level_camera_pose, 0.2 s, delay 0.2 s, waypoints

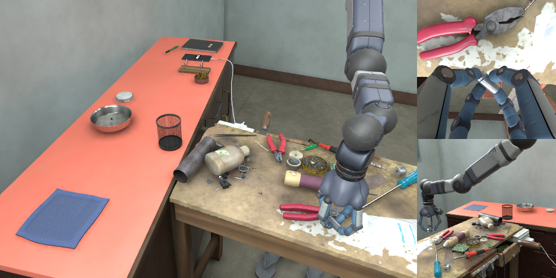R 294 607 503, 0 100 -3, 44 -2 -90, 32, tips 0 -22 146, 17 0 146, 0 26 146, -13 0 146. Base. Camera 667, 0 59 81, 100 0 0
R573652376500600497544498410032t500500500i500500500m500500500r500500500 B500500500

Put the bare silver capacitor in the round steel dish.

R569642379499600497540498408017t500508497i488500494m500489496r513500493 B500499500
